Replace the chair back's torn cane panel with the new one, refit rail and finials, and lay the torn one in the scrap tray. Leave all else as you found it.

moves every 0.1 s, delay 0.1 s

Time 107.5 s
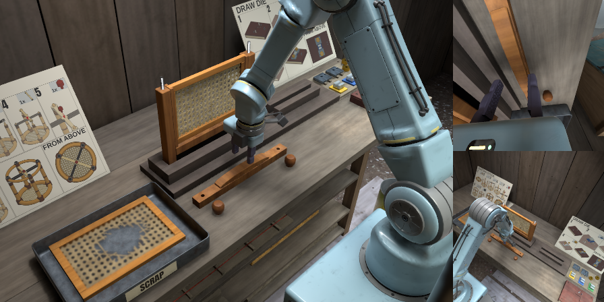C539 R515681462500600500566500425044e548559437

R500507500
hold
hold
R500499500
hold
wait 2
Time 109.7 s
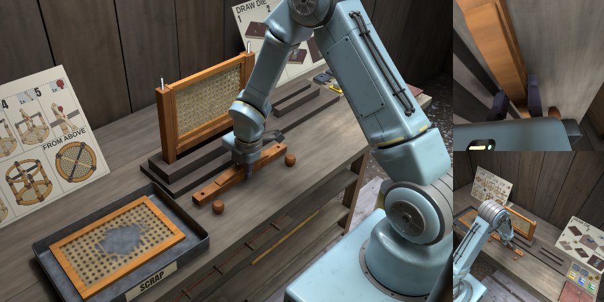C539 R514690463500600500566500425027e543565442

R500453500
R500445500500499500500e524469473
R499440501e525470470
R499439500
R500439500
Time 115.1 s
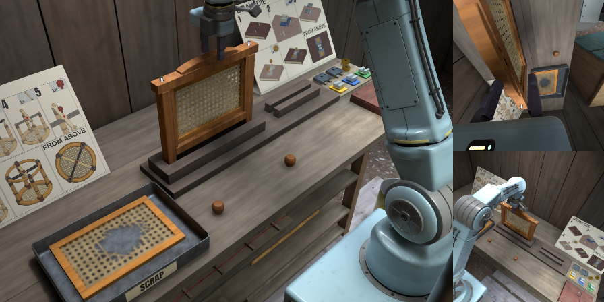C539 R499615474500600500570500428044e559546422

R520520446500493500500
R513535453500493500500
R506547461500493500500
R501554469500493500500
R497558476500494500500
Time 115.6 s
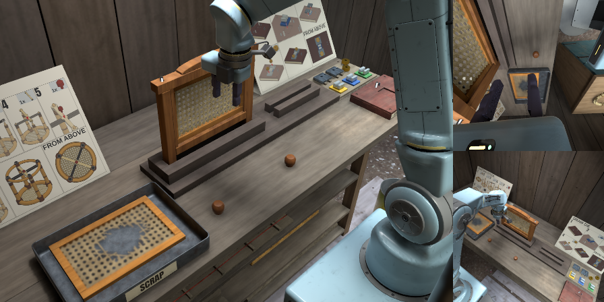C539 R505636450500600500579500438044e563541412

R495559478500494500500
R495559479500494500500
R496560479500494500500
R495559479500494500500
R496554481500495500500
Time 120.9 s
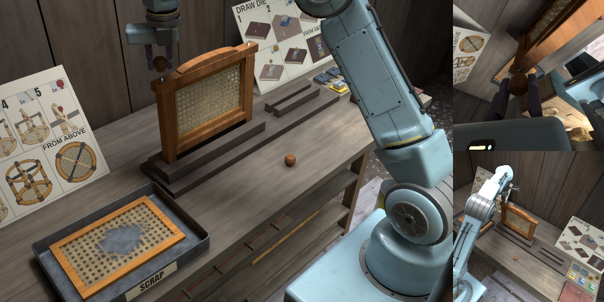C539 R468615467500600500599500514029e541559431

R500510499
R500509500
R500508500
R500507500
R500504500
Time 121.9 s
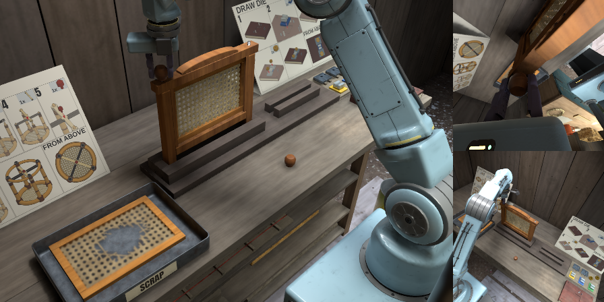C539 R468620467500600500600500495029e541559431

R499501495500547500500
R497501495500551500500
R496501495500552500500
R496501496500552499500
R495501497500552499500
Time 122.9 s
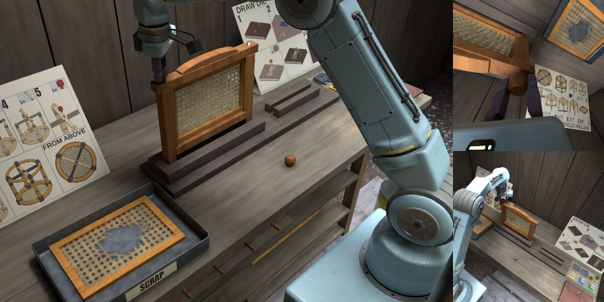C539 R463620464500600501460501408029e532559420

R495502504499556499500
R496502505499555499500
R497502506499554499500
R498502507499555500500
R500502507499556500500
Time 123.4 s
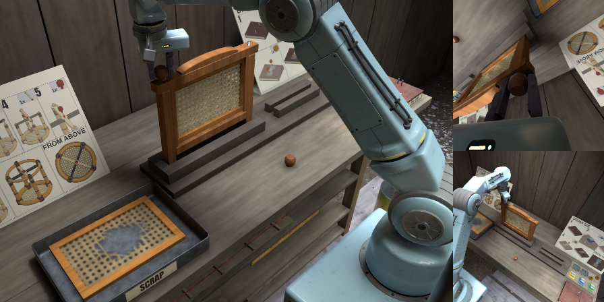C539 R461620466500600500401500488029e526562417

R501502507499557499500
R503502507499558499500
R504502506500558499500
R505502505500558499500
R506502504499558499500
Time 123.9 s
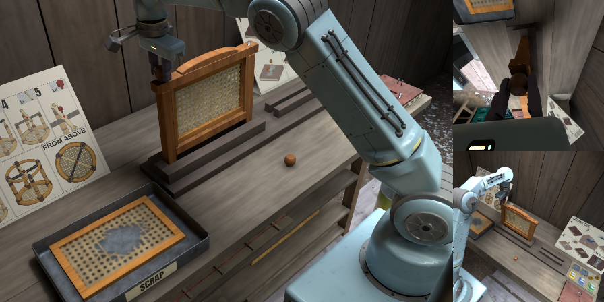C539 R463620470500600501443499582029e522564414

R507502502499558499500
R507502501499558499500
R507502499499557500500
R507502497499558500500
R506502496499558499500
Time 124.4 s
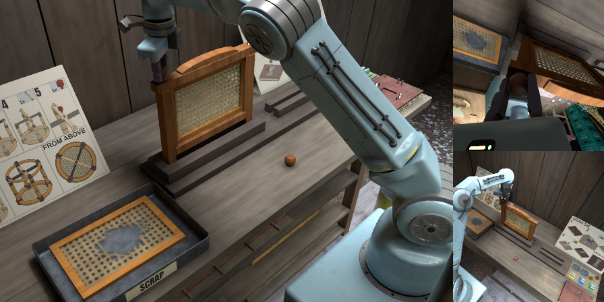C539 R466621470500600501547500588029e519564407

R505502495499557499500
R504502494499557500500
R503502493499555500500
R501503495499544499500e480518481
R500503497500531500500e474526480
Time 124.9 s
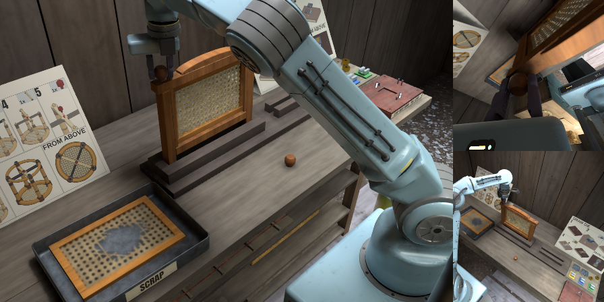C539 R468621467500600500600500509029e512569398

R500502498500517500500e480521486
R500502499
hold
hold
R500502500500500499514
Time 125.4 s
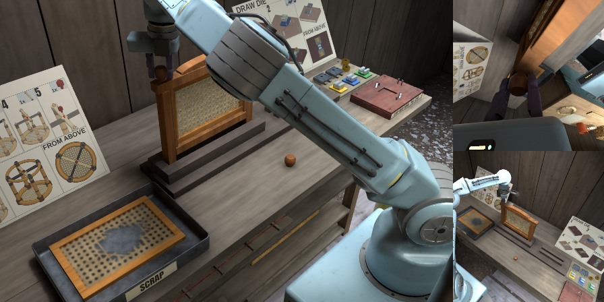C539 R468621466499600500600501493029e507574394

hold
hold
hold
R500500501500495500500
R503500503500484500500e502498502
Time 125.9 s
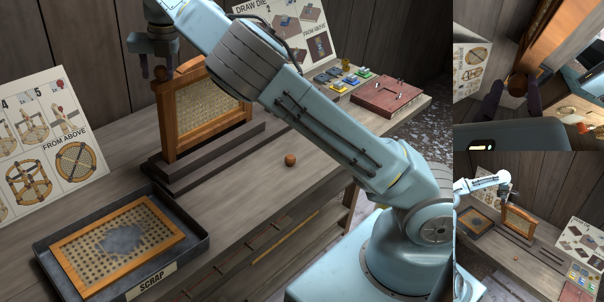C539 R468621467500600500600500496043e507574395

R504500505500470501500
R501500507500456501500
R498500509501447500500
R495500508501443500500
R493500506500443501500
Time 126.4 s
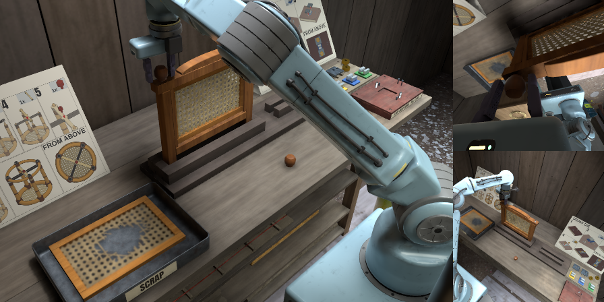C539 R468621470500600500570500571043e512569401

R491499505500442501500
R490499503500442500500
R490500501500443500500
R491500499500442501500
R491500496500444501500
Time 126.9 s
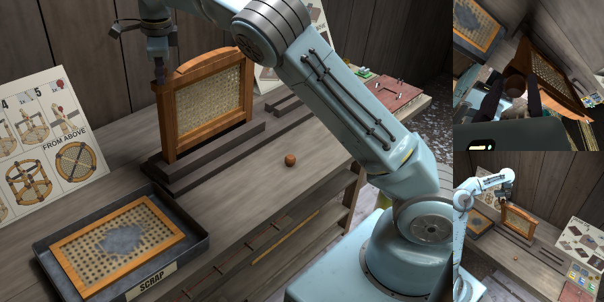C539 R463621472500600500469500595043e517567410

R492500494500443501500
R493500493500442500500
R495500492501443500500
R497500490501443501500
R499500490500443501500
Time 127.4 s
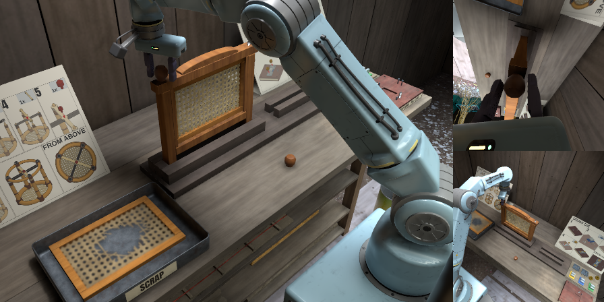C539 R460621467500600500401500516043e521564414

R502500491500443500500
R503500491500443500500
R505499491500443500500
R507500493500443501500
R508500494500443501500
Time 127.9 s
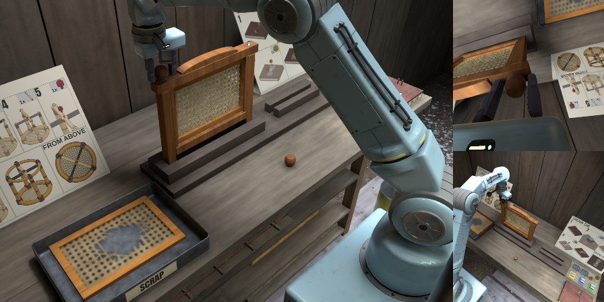C539 R461621463500600500439500421043e528560417

R509500496501445501500
R509500498501445501500
R510500500500445500500e511495505
R509500503500447500500
R508500504500447501500
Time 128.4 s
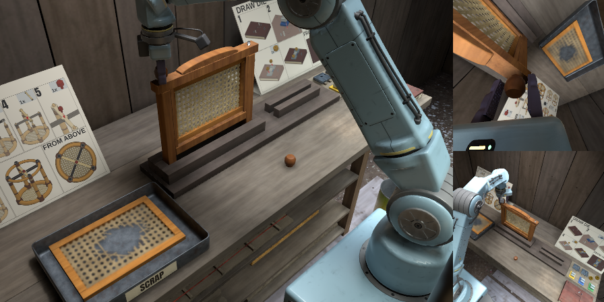C539 R466621462500600500537500407043e535557420

R508500506500448501500
R506499506500448500500
R504500507500449500500
R503500508500449501500
R501500508500455501500
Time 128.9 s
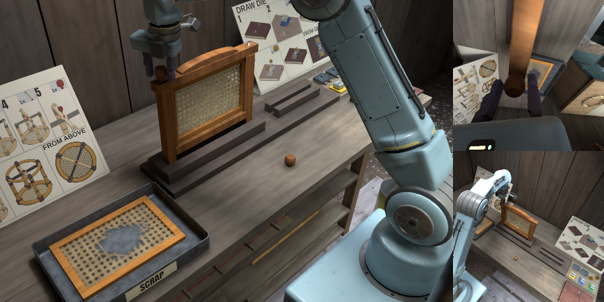C539 R470621466500600500598500479043e540557426

R497500505500466501500
R495500503500479500460
R497500501500491500460
R499500501500498500460
hold
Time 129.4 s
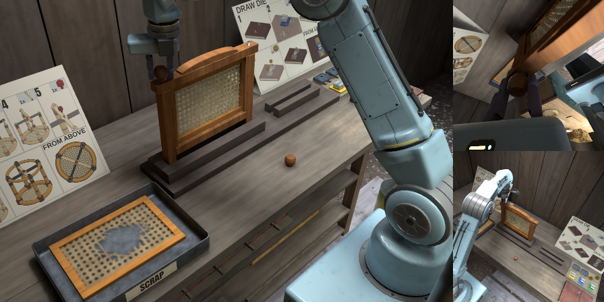C539 R468621467500600500599500515029e539559429

hold
R501500500
R501500500500505500500
R501500498500518500500
R500500497500531500500
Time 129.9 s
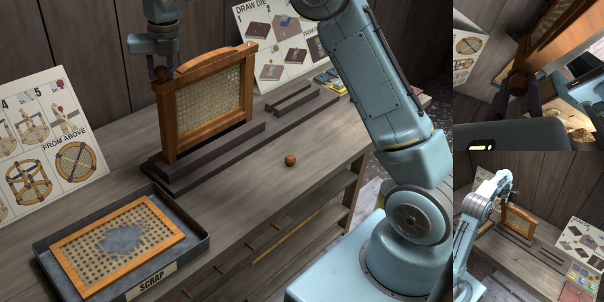C539 R468621467500600500600500503028e539558428

R499500495500543499500
R498500495500550499500
R497500495500552499500
R497500495500552499500
R496500496500553499500
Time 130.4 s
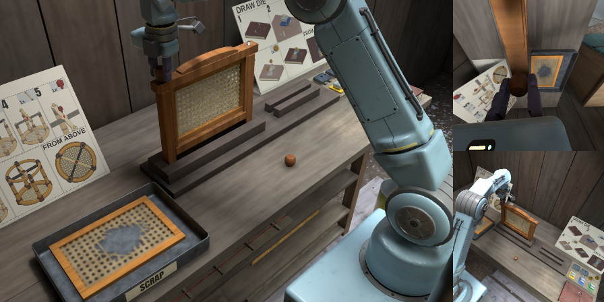C539 R467621464500600500565500424028e536557423

R495500497500553499500
R494501499500553499500
R494501500500555499500
R494501501499555499500
R494501502499555500500
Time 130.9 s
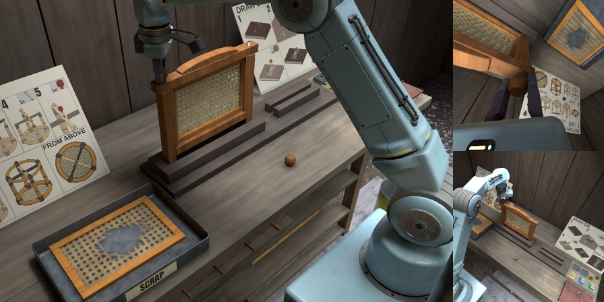C539 R463621463500600500469500405028e530559418

R495501504499555500500
R495501505499555499500
R496501506499555499500
R498501506499556499500
R499501507500557500500
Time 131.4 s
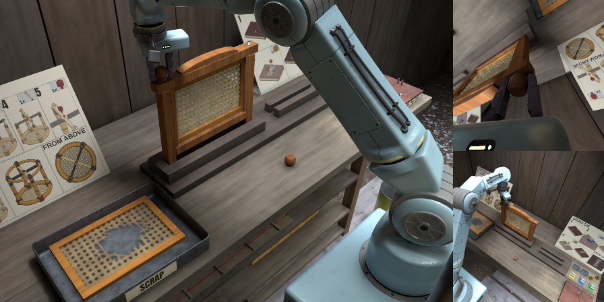C539 R461621466500600500402500479028e524562415

R500501507500558500500
R502501507499558499500e488507492
R503501506499557499500e489507491
R504501505500558499500
R506501504500557499500
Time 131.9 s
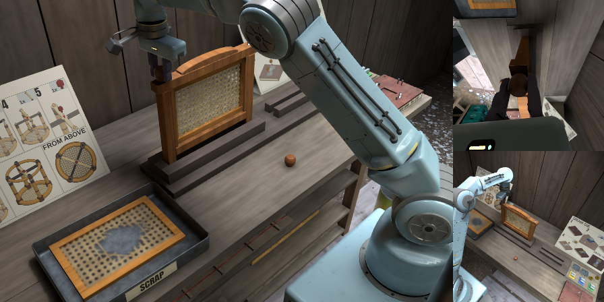C539 R462621470500600500437500577028e519565411

R506501503499557499500
R507501502499557499500
R507501500499557499500
R507501498500558500500
R506501497500558500500
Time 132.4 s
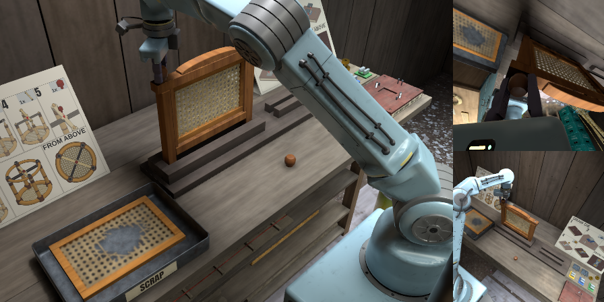C539 R466621470500600500540500592028e514568404

R505501496499557499500
R504501495499557499500
R503501494499557500500e485514482
R502501494500550500500e483517483
R501501496500535500500e483520487
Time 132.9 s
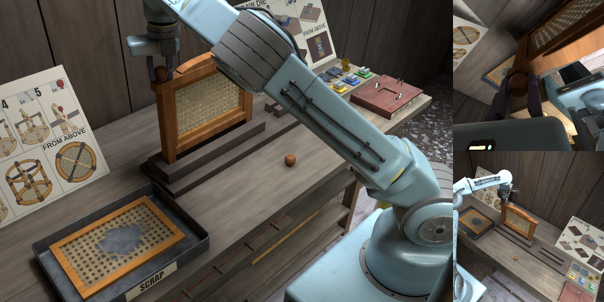C539 R468621467500600500599500513028e507574395

R501501497500521500500e485518491
R500501499
R500501500500502500500
hold
hold
R500501500500500500514
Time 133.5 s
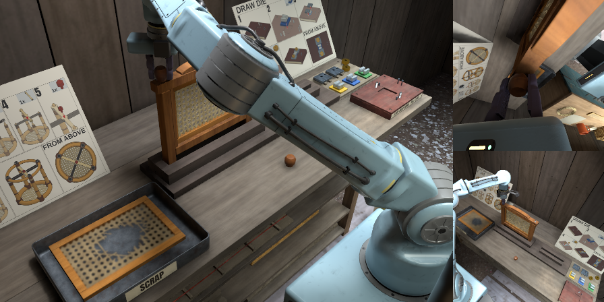C539 R468621466499600500600501493028e503579393

hold
hold
hold
R501500501500493500500e499501502
R504500503500481500500e500500503
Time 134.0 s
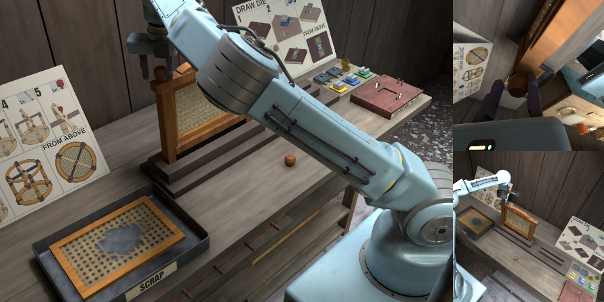C539 R468621466500600500600501494042e503579393

R504500506500467500500
R501500508500454500500
R497499509500445500500
R494499508500443501500
R492500506500443501500
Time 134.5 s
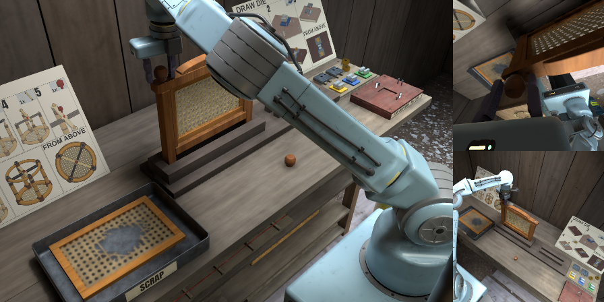C539 R468621470500600500574500567042e509573400

R491500504501443501500
R490500502501443501500
R490499500500442500500
R491499498500443500500
R491500496500443501500
